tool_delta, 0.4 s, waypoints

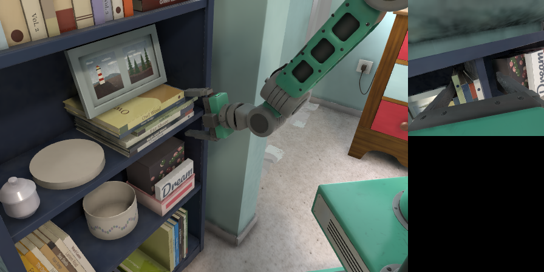R -40 471 801, -75 31 58, 24 95 -20, 110. Camera 1152, 2 56 83, 100 -3 0

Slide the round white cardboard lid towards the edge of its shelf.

R502497495497499499499
